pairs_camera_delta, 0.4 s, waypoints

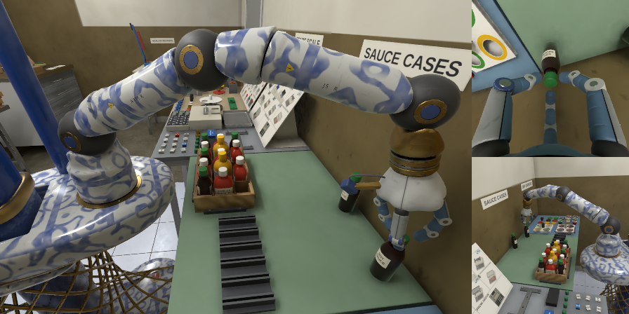R 313 144 401, 25 86 44, 70 -47 54, 33, tips 0 -24 146, 21 12 146, -21 12 147. Base. Camera 465, 0 -85 -53

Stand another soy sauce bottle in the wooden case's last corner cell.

position x=+1 y=+7 z=+5 rotation rx=+0.0 ry=+0.0 rz=-0.1 grip=-13 thumb thumb_x=+0 thumb_y=+6 thumb_z=+0 index index_x=-6 index_y=-4 index_z=+0 middle middle_x=+7 middle_y=-4 middle_z=+0 | base forward=+0 left=+0 turn_left=+0.0
